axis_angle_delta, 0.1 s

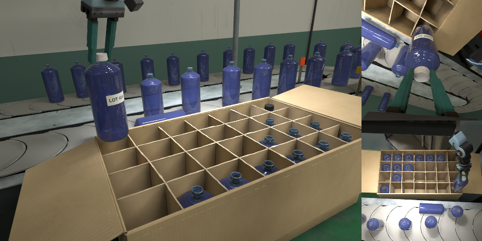R 862 -346 326, 39 -12 -91, 30 95 0, 32. Camera 471 110 390, 36 -85 -39, -93 -37 -5

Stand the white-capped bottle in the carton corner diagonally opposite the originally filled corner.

position: 0.0 0.0 -0.2; gripper: 2.7
